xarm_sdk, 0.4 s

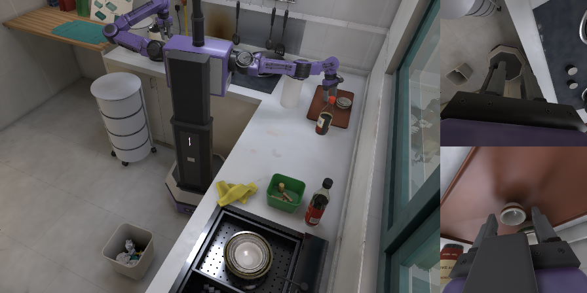R 336 -758 830, -19 -24 -95, 77 -63 0, 65. L 330 311 1080, 0 0 -100, 71 -70 1, 30. Base. Camera -1326 -476 1899, 69 17 -70, 26 -97 2
right.set_servo_cartesian([336.2, -757.6, 830.4, 179.7, 18.0, 50.5])
right.set_gripper_position(590)
left.set_servo_cartesian([329.8, 311.3, 1080.1, 179.7, 0.0, 45.2])
left.set_gripper_position(270)
base.move(0.0, 0.0, 0.0)

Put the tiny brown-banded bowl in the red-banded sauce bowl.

right.set_servo_cartesian([335.1, -758.6, 826.2, 179.6, 17.9, 50.5])
left.set_servo_cartesian([329.8, 311.6, 1079.9, 179.7, 0.0, 45.2])
